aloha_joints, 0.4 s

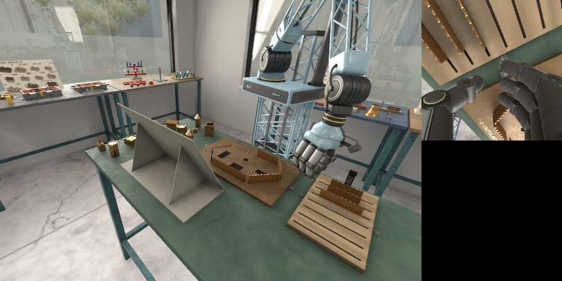R joints -67 39 -5 114 -2 27 77, 356 519 94, 7 -3 -100, 97 -23 7, 25, tips 0 -25 176, 30 23 178, 0 23 178, -30 23 178. Torso joints 608. Base. Camera 948 794 483, -46 -75 -47, -86 51 3
[-1.161, 0.675, -0.094, 1.991, -0.030, 0.471, 1.344, 0.16, 0.000, -0.025, 0.176, 0.030, 0.023, 0.178, 0.000, 0.023, 0.178, -0.030, 0.023, 0.178, 0.608, 0.000, 0.000, 0.000]

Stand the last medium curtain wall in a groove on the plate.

[-1.139, 0.731, 0.023, 1.821, -0.136, 0.561, 1.089, 0.17, 0.000, -0.025, 0.176, 0.030, 0.023, 0.178, 0.000, 0.024, 0.178, -0.030, 0.022, 0.178, 0.608, 0.000, 0.000, 0.000]
